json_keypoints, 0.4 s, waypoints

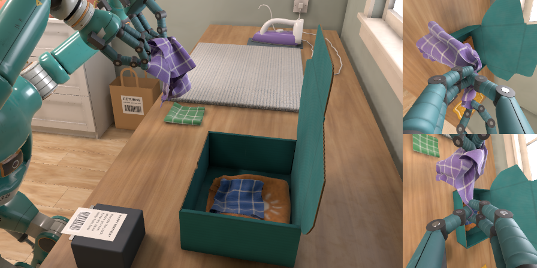R 550 54 1110, 55 45 -70, 79 -3 61, 0, tips 0 -4 146, 12 6 148, -12 -1 146. L 557 171 1129, 64 -25 -72, 67 -26 69, 0, tips 0 4 144, 12 -2 146, -12 -4 147. Base. Camera 848 -644 1382, -20 83 -53, 97 23 0
{"right": {"points": [483.4, -0.5, 1194.2, 542.0, 54.0, 1104.2, 557.8, 53.3, 1116.3], "thumb": [0.0, -4.3, 145.6], "index": [11.5, 6.0, 147.9], "middle": [-11.5, -0.6, 145.8]}, "left": {"points": [479.5, 201.8, 1215.9, 563.5, 168.5, 1136.4, 550.1, 173.8, 1122.5], "thumb": [0.0, 3.6, 143.7], "index": [11.5, -2.2, 145.9], "middle": [-11.5, -4.3, 146.7]}, "base": [0.0, 0.0, 0.000]}

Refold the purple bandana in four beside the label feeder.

{"right": {"points": [483.5, -0.1, 1200.6, 541.5, 51.6, 1108.6, 557.3, 51.8, 1120.9], "thumb": [0.0, 26.6, 124.5], "index": [11.5, -20.7, 132.0], "middle": [-11.5, -23.1, 131.6]}, "left": {"points": [479.6, 202.1, 1216.1, 563.5, 168.8, 1136.5, 550.0, 174.1, 1122.6], "thumb": [0.0, -23.2, 125.3], "index": [11.5, 20.3, 132.7], "middle": [-11.5, 20.4, 132.0]}, "base": [0.2, 0.0, 0.000]}
